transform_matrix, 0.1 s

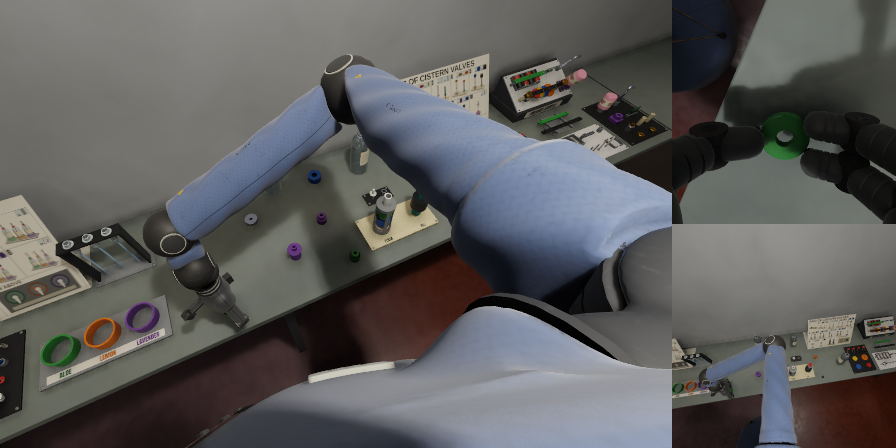R 487 142 34, 0 0 -100, 88 47 1, 26, tips 0 -26 159, 15 23 160, -15 23 160. Base. Head -21 57. Camera 123 -27 890, 51 -19 -84, -36 -93 0
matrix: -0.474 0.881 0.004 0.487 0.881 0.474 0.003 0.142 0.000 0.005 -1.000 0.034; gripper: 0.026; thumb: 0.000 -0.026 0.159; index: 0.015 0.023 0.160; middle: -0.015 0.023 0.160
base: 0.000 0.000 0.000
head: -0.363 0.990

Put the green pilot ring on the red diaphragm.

matrix: -0.474 0.881 0.002 0.487 0.881 0.474 0.000 0.141 -0.001 0.002 -1.000 0.048; gripper: 0.011; thumb: 0.000 -0.022 0.157; index: 0.015 0.021 0.159; middle: -0.015 0.021 0.159
head: -0.360 0.989
